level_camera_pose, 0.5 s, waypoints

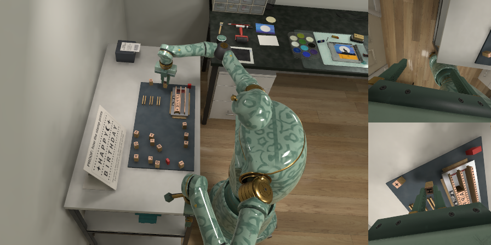R -19 1262 1205, -1 100 -1, 97 1 -24, 19. L 98 1154 437, 0 100 1, 11 -1 99, 110. Base. Camera 2165, 5 80 59, 100 -7 0
R495815551499600499597501476019 L525789359500600501511499599110 B500500500

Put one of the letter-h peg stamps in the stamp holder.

R511811541500600499600500493000 L524789359 B500501500
